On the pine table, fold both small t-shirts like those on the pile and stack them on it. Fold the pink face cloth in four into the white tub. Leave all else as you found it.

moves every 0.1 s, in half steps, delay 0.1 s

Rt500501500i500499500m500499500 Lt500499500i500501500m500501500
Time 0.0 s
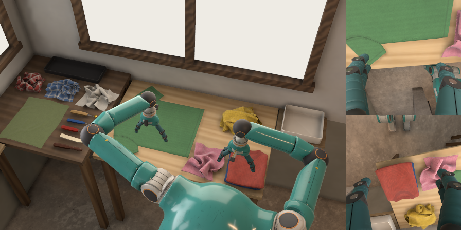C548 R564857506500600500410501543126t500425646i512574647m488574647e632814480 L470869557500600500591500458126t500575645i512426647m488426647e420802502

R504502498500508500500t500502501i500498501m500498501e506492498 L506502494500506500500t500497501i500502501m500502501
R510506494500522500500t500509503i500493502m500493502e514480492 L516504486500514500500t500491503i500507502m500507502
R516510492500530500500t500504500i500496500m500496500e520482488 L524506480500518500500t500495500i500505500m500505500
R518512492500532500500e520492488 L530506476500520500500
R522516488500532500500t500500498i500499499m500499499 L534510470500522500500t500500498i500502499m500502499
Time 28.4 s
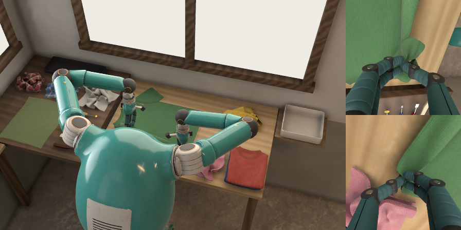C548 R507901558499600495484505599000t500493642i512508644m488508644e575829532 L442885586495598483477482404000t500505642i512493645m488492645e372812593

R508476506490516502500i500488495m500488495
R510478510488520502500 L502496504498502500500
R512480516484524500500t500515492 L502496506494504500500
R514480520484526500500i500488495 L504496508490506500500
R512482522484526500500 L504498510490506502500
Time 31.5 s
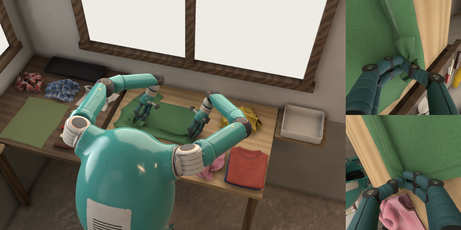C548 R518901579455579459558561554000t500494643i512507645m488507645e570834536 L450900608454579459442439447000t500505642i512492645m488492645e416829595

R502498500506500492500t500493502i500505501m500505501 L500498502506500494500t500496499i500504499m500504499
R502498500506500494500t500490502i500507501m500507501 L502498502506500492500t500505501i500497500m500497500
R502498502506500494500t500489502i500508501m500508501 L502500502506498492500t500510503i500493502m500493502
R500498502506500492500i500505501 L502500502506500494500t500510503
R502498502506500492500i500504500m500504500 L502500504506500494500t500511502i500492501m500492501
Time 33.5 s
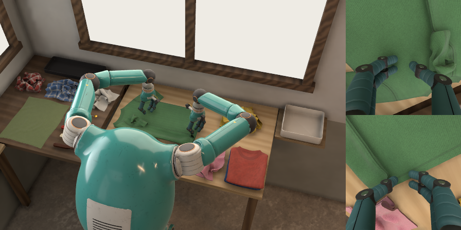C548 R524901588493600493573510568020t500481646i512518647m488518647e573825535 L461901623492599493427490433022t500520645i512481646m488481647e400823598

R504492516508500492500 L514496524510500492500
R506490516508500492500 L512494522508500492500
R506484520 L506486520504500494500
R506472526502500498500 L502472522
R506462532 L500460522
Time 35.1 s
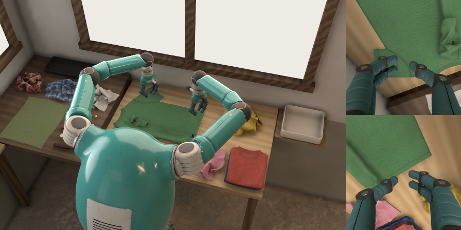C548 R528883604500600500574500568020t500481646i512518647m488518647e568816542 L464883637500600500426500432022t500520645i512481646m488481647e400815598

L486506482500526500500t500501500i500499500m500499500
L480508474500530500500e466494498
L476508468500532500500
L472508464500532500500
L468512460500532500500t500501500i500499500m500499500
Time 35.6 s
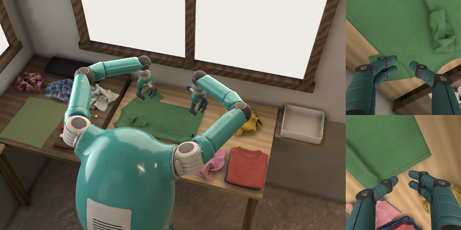C548 R528883604500600500574500568020t500481646i512518647m488518647e568816542 L461884632500600500414500450023t500521645i512480646m488480647e394814598

L468510458500532500500
L466512456500532500500
L466512454498532500500
L466512454498532500500t500501500i500499500m500499500
L466512456500532500500e462492490
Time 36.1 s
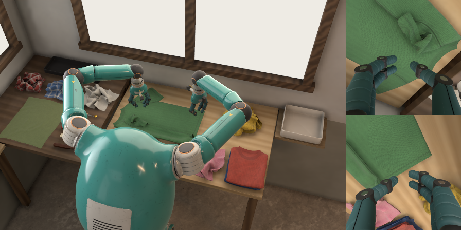C548 R528883604500600500574500568020t500481646i512518647m488518647e568816542 L452887620500600500403500478025t500522645i512479647m488479647e381814596

L468510460500530502500
L472508464500530502500
L474510466498532500500t500501500i500499500m500499500
L478508472498532500500
L484506478500530500500
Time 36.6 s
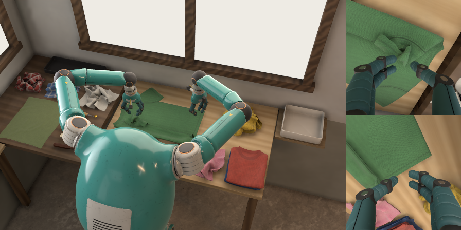C548 R528883604500600500574500568020t500481646i512518647m488518647e568816542 L444890609500600500400500507027t500523646i512479647m488479647e372813593

L490502488500518500500
hold
L500500500
hold
L500502500t500499500i500501500m500501500
L500508500
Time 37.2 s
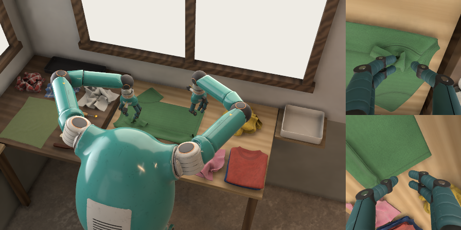C548 R528883604500600500574500568020t500481646i512518647m488518647e568816542 L441890606500600500402500521028t500523646i512478647m488478647e369813592

L502516498
L502524498t500496499i500503499m500504499
L500530498t500499500i500501500m500501500
L500532498t500496499i500503499m500503499
L502530498t500499500i500501500m500501500
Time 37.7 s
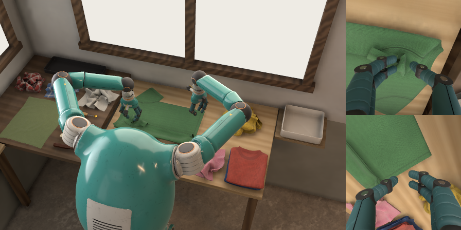C548 R528883604500600500574500568020t500481646i512518647m488518647e568816542 L441895606500600500402500521023t500521645i512480646m488480646e370816593

L500526498t500498500i500501500m500502500
L500520498t500495498i500504499m500504499
L500512500t500501500i500500501m500499500
Lt500502501
Lm500498501
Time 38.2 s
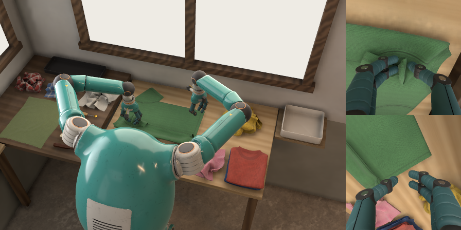C548 R528883604500600500574500568020t500481646i512518647m488518647e568816542 L442901606500600500402500521017t500517644i512483646m488483646e371819593

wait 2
Lt500499500i500501500
Lt500496499i500504499m500503499
Lt500496500i500504500m500504500
Lt500496499i500504499m500503499
Lt500491497i500508498m500508498
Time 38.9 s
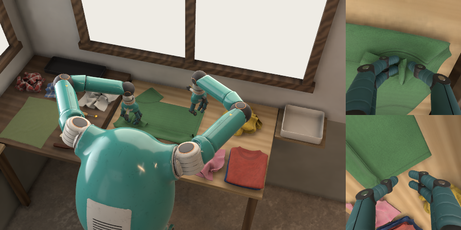C548 R528883604500600500574500568020t500481646i512518647m488518647e568816542 L441901606500600500402500521016t500517645i512484647m488484646e371819593

Lt500498500i500502500m500501500
Lt500494498i500505499m500505499
Lt500487494i500510496m500510496
Lt500480490i500516493m500516493
Li500514494m500514494
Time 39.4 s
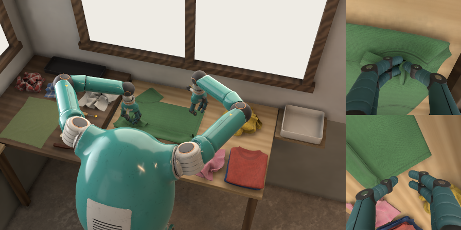C548 R528883604500600500574500568020t500481646i512518647m488518647e568816542 L441901606500600500402500521000t500506641i512492644m488492644e371819593

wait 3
Lm500512495
Lt500486493
Li500512494
hold
hold
L502492502496500502500i500513494
L502482506492500502500
L504474510492502502500
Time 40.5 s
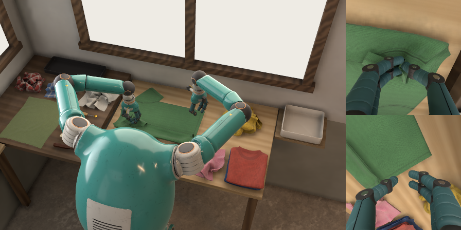C548 R528883604500600500574500568020t500481646i512518647m488518647e568816542 L442900606499600498402500521000t500505642i512493644m488493644e371819593

L504472512492500502500
L506472512492500504500
L506476512490500504500e518486506
L508482516488500504500e522490508
L508490522488500504500e526498508
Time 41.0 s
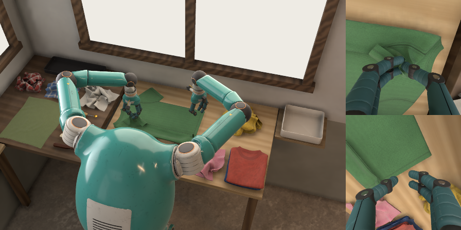C548 R528883604500600500574500568020t500481646i512518647m488518647e568816542 L443893609497599490402499521000t500505642i512493644m488493644e374816594

L510494526486500504500
L514490530488500502500
L512494528488500504500
L512496530488500504500
L512496530486500504500
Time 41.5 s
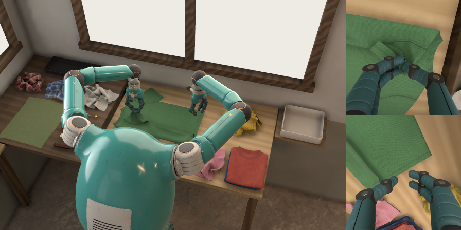C548 R528883604500600500574500568020t500481646i512518647m488518647e568816542 L446891617493597476402498521000t500505642i512493644m488493644e385818597

L512498528488500504500
L512504526490500504500
L510512524492500502500
L510520524492500502500
L510524524494500502500
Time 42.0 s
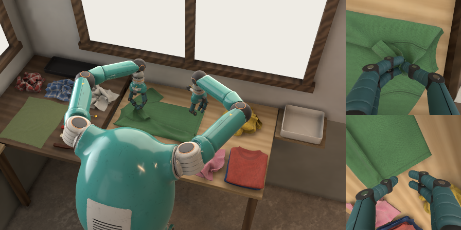C548 R528883604500600500574500568020t500481646i512518647m488518647e568816542 L448893623490594467402497521000t500505642i512493644m488493644e395820598

L510526522494500502500
L508526520494500502500
L508524518492502504500
L506518514494502504500
L504510508496500502500
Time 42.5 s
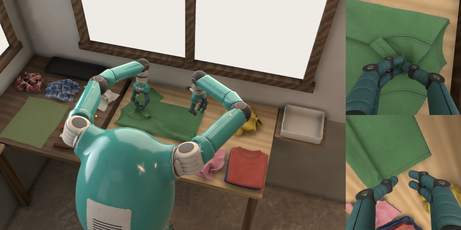C548 R528883604500600500574500568020t500481646i512518647m488518647e568816542 L451899628488591460403496522000t500505642i512493644m488493644e409827597

hold
L500500500
hold
hold
hold
L496488490506500498500
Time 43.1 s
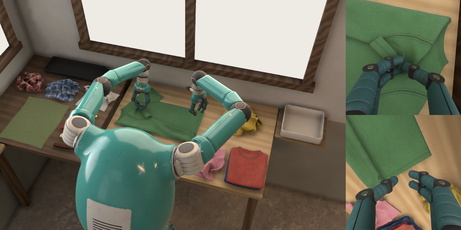C548 R528883604500600500574500568020t500481646i512518647m488518647e568816542 L451900628487591460403496522000t500505642i512493644m488493644e413828596

L494474478510500496500
L490464468512500496500e420460510
L488460462512500496500
R500500500 L486454458512500496500
L488454456510500496500
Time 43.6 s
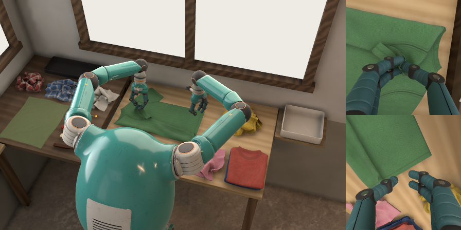C548 R528883604500600500574500568020t500481646i512518647m488518647e568816542 L449892622490595469402497522000t500505642i512493644m488493644e393819598

L488456456510500496500
L488462456512500496500
L486468454512500496500
L486476452512500496500
L486480452514500496500
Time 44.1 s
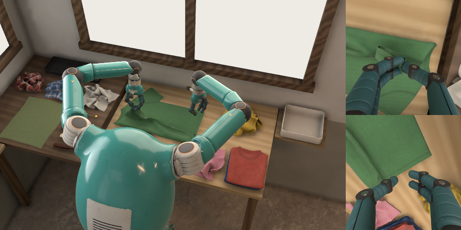C548 R527883604500600500574500568020t500481646i512518647m488518647e568816542 L445882610494598480402498521000t500505642i512493644m488493644e378811595

L486482452514500496500e458474486
L486484454514500496500
L488490458512500496500
L490498462510500496500
L490504466506500498500
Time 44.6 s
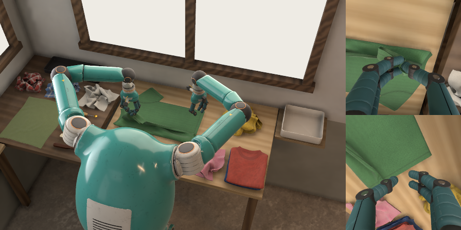C548 R527883604500600500574500568020t500481646i512518647m488518647e568816542 L442878599498600493402499521000t500505642i512493644m488493644e370807592

L490508470504500500500
L492510472504500498500
L492512476506500498500
L494510482
L500506496498500500500
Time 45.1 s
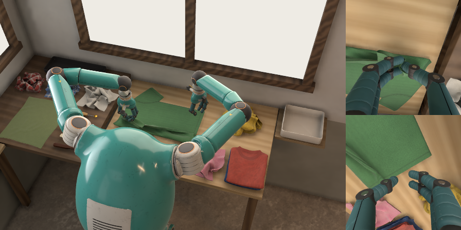C548 R527883604500600500574500568020t500481646i512518647m488518647e568816542 L440880591500600498402500521000t500505642i512493644m488493644e366807591

L506504512492500502500
L508504524488500504500
L508504530488500504500
L508502530488500504500
L510504532488500504500
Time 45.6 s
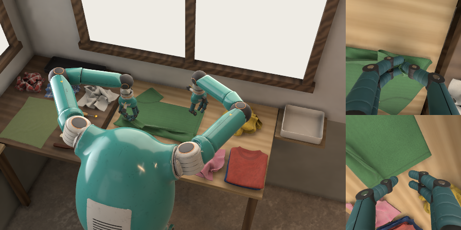C548 R528883604500600500574500568020t500481646i512518647m488518647e568816542 L441881594498600492402499521000t500505642i512493644m488493644e369809592

L512510536488500504500
L514518538486500504500e534512512
L512524542486500504500e538514512
L514526544486500504500
L512528540486500504500
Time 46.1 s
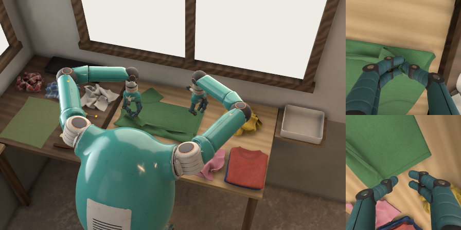C548 R527883604500600500574500568020t500481646i512518647m488518647e568816542 L444885604494598479402498521000t500505642i512493644m488493644e377812595

L512530536486500504500
L510532532490500504500
L508536526494500502500
L506536522496500502500
L506536518496500502500
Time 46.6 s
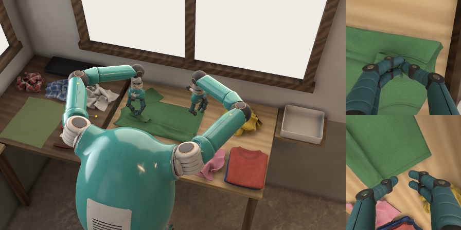C548 R528883604500600500574500568020t500481646i512518647m488518647e567816542 L447893613490594468402497522000t500505642i512493644m488493644e388819597

L506532516494500502500
L504524514
L502514508498500500500
hold
hold
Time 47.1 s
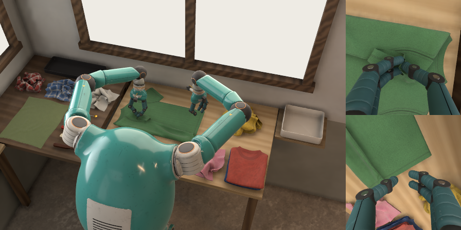C548 R528883604500600500574500568020t500481646i512518647m488518647e567816542 L448900616489593464402497522000t500505642i512493644m488493644e394825597

hold
L500486494504500498500
L498472490510500498500
L496458488512500498500
L496454484510500496500e466460500
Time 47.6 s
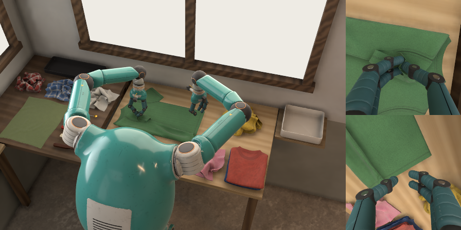C548 R528883604500600500574500568020t500481646i512518647m488518647e568816542 L448898615490594468402497522000t500505642i512493644m488493644e391823597

L496448482510500496500
L494446478510500496500
L494446478510500496500
L494452476510500498500
L492456470512500498500
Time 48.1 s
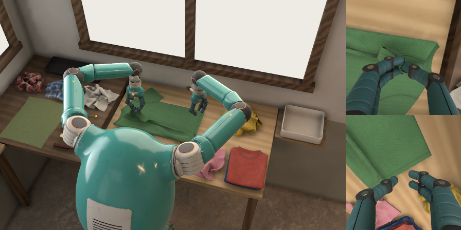C548 R527883604500600500574500568020t500481646i512518647m488518647e568816542 L447884611493597477402498522000t500505642i512493644m488493644e382813596

L490460464512500496500
L488462460512500496500
L488466454512500496500
L488470454514500496500
L488476456512500496500
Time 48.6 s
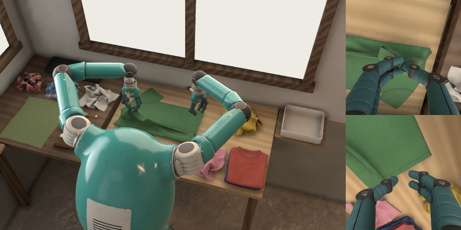C548 R527883604500600500574500568020t500481646i512518647m488518647e568816542 L444873601497599489402499521000t500505642i512493644m488493644e373805593

L488490456508500498500e480482490
L488502458504500500500
L488508458502500500500
L488508458502500498500
L488510460502500498500
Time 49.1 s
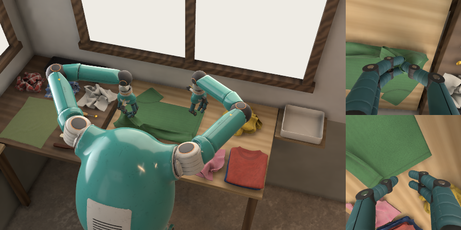C548 R527883604500600500574500568020t500481646i512518647m488518647e568816542 L441871589499600497402499521000t500505642i512493645m488493644e367802591

L490510462502500500500
L492510468502500500500
L492508476502500500500
L494504486
hold
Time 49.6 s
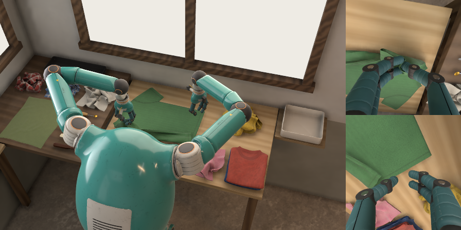C548 R528883604500600500574500568020t500481646i512518647m488518647e568816542 L438873580500600499402500521000t500505642i512493645m488493644e365803590

hold
hold
hold
L500500500502500498500
hold
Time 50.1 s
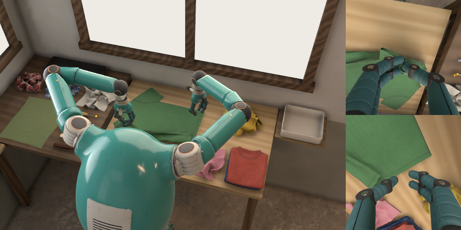C548 R527883604500600500574500568020t500481646i512518647m488518647e568816542 L438873579500600499402500521000t500505642i512493645m488493644e365803589

L500500500500500500500
hold
L504500510498500502500
L508502522494500502500
L512506534492500502500
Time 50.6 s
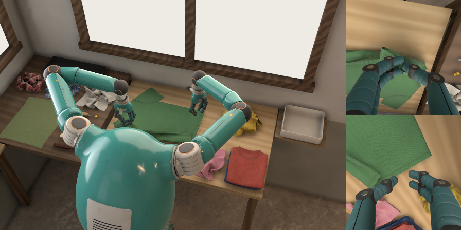C548 R527883604500600500574500568020t500481646i512518647m488518647e568816542 L439873581499600499402500521000t500505642i512493645m488493644e365803590

L512508542490500502500
L514508546490500502500
L514510548492500502500e520504508
L514512546492500504500
L512516542490500504500
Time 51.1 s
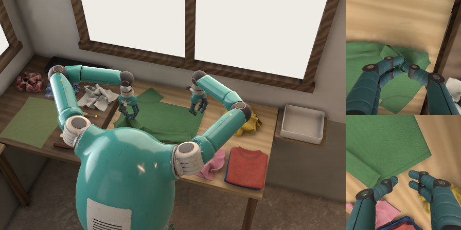C548 R527883604500600500574500568020t500481646i512518647m488518647e568816542 L442876592497599490402500521000t500505642i512493645m488493644e369805592

L512522538490500504500
L512520540490500502500
L512522540490500502500
L510524540490500504500
L510526538490500504500
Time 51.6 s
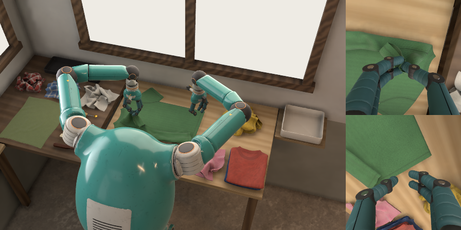C548 R527883604500600500574500568020t500481646i512518647m488518647e567816542 L445882603494598480402499521000t500505642i512493644m488493644e376810595

L510526536490500502500
L508528532492500502500
L506530528494500502500
L506536524494500502500
L508538524494500502500
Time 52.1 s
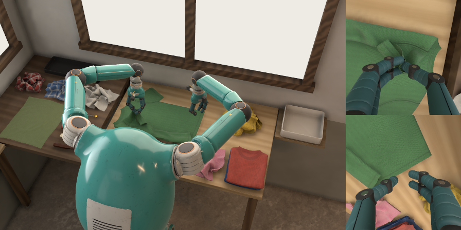C548 R527883604500600500574500568020t500481646i512518647m488518647e567816542 L447889611492596472402498522000t500505642i512493644m488493644e385816597

L506538524494500502500
L506536522494500502500
L504530518494500502500
L504524514494500502500
L502516510496500502500e522506502
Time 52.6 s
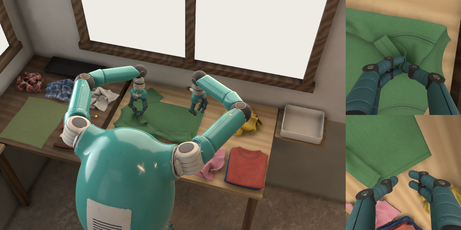C548 R527883604500600500574500568020t500481646i512518647m488518647e567816542 L449898617490593465402497522000t500505642i512493644m488493644e394823597

hold
Lm500513494
hold
hold
Lt500486492
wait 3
Lt500487493i500512495m500511495
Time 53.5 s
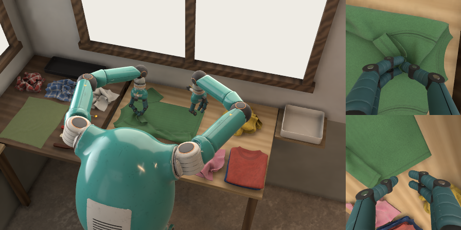C548 R527883604500600500574500568020t500481646i512518647m488518647e568816542 L449900618489593464402497522000t500505642i512493645m488493645e396824597

Lt500492496i500508497m500507497
Lt500494498i500507498m500506498
Lt500497499i500504499m500504499
L502500500t500503501i500498500m500498500
Lt500508503i500494502m500494502
Lt500509503i500493501m500494502
hold
Lt500505501i500496501m500496501
L500500502t500504500i500497500m500496500
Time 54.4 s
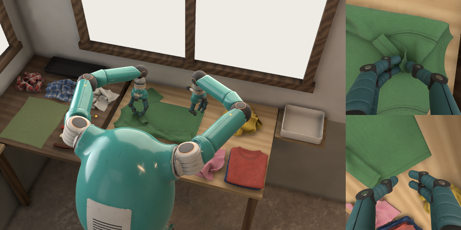C548 R527883604500600500574500568020t500481646i512518647m488518647e568816542 L449900618489593464402497522010t500514645i512487646m488487647e396824597

Lm500497500
hold
Lt500503500i500497500m500497500
Li500497500
Li500497500
hold
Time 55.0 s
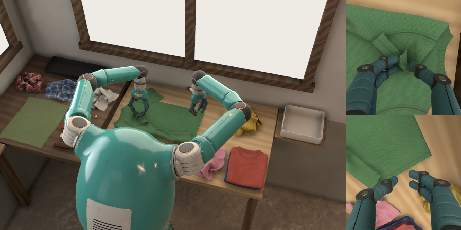C548 R527883604500600500574500568020t500481646i512518647m488518647e568816542 L449900618489593464402497522020t500520645i512482646m488482647e397824597

L500500502
L502496506504498500500
L504492510510494498500
L504488516512492498500
L504486520512492498500
L506486520512492498500
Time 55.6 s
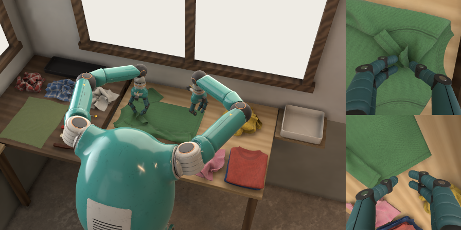C548 R527883604500600500574500568020t500481646i512518647m488518647e568816542 L450898620491595469402496518021t500520645i512481646m488481647e395822598

L506488520512492500500
R500500500500502500500 L506488520510484502500
R500502500500504500500 L506490518508472502500
R500502502500504500500 L506492518506466502500
R500502502500504500500 L504492518504466502500
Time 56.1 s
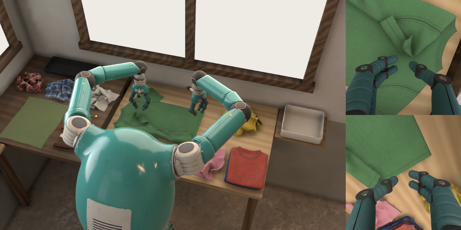C548 R528883604500600500575500567020t500481646i512518647m488518647e568816542 L452895626494597478400495504021t500520645i512481646m488481647e395820598

R498502502500504500500 L506492518504468502500
R498502500500504500500 L506492520506468504500
R500504500500504500500 L506492520506466504500e508488502
R500504500500504500500 L506492520504466502500
R500504502500504500500 L506492520504466502500
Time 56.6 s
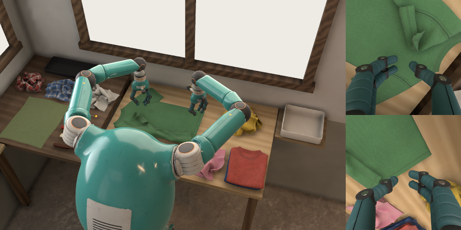C548 R527884604500600500577500564020t500481646i512518647m488518647e567816542 L453893631498598481405493469021t500520645i512481646m488481647e396818598

R500502502500504500500t500499500 L506492520506466502500
R500502502500504500500 L506492520506468504500
R500504502500504500500 L506492520504468504500
R498504502500504500500 L506492518504468502500
R500504500500506500500 L506492518506466502500
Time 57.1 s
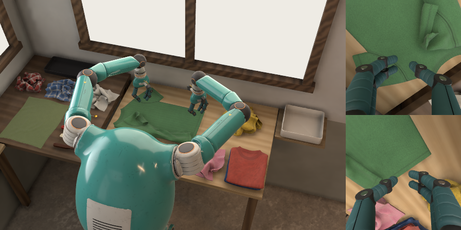C548 R527884605500600500579500561021t500480646i512518647m488518647e567817542 L455891636501599485418492444021t500520645i512481646m488481647e398817598

R500502500 L506492518506466502500
R500504502500504500500 L506494518506466502500
R498504502500504500500 L506494518506466504500
R498504502500504500500 L506494516504468504500e512490500
R500502500500504500500e498494502 L504494516504468502500e510488500
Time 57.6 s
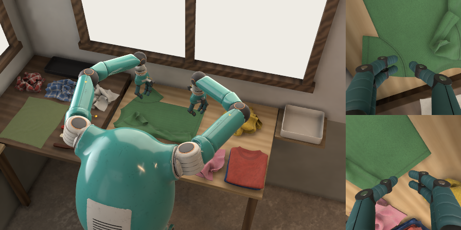C548 R527886605500600500582500557021t500480646i512518647m488518647e566818543 L457889642502600491442494419021t500520645i512481646m488481647e401816598

R500502500500504500500i500501500m500501500 L504494516506466502500
R500502502500504500500 L506494514506466502500
R498504502500504500500 L506496512504468504500
R500502502500506500500 L504496512504468504500
L502496510506466502500
